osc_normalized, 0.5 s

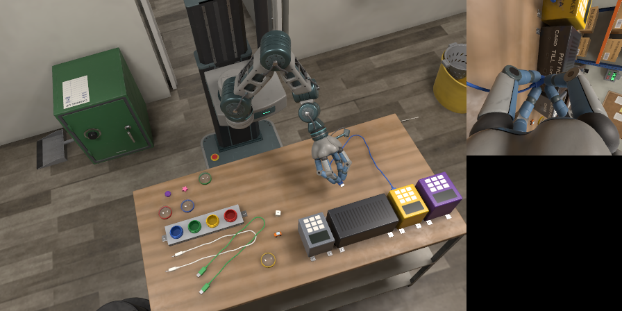R 565 244 888, 79 16 -60, 56 -61 57, 17, tips 0 -22 156, 13 0 153, 0 14 153, -22 0 156. Base. Camera 1169 -155 2186, -53 4 -84, 26 96 -12

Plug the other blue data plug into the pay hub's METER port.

[0.244, -0.317, -0.233, -0.002, -0.002, -0.263, 0.74, 0.000, -0.013, 0.005, 0.032, 0.000, 0.015, 0.000, 0.036, 0.014, -0.039, 0.000, 0.016, 0.000, 0.000, 0.000]
